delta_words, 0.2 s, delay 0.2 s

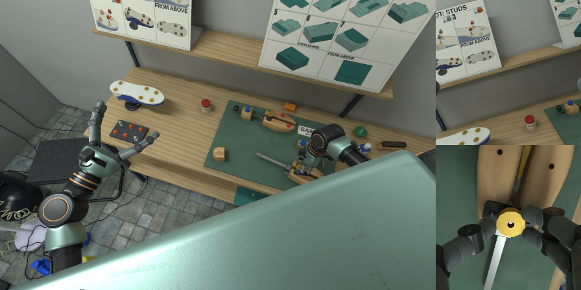R 336 781 318, 0 100 0, -17 0 -99, 23, tips 0 -20 145, 12 20 146, -12 20 146. L -229 435 296, 43 -10 90, 87 31 -38, 126, tips 0 75 145, 12 -74 147, -12 -74 147. Base. Camera 863, 0 88 47, 100 0 0

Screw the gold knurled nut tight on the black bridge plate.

R down 3 cw 9 close 18t500513495i500490497m500488496 L right 0 B500500500
